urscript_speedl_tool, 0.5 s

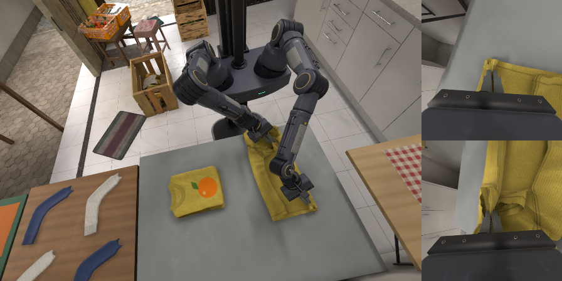R 180 869 500, 63 75 -21, -75 53 -40, 3. L 276 879 211, 51 78 -36, -84 36 -40, 3. Base. Camera 911, -12 85 52, 99 14 0

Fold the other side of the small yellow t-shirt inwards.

speedl(in_tool([0.000, 0.000, 0.002, 0.00, 0.00, 0.00]), a=5) # right
rq_move(208) # right
speedl(in_tool([-0.001, 0.000, 0.003, 0.00, 0.00, 0.00]), a=5) # left
rq_move(209) # left
set_base([0.000, 0.000, 0.000])
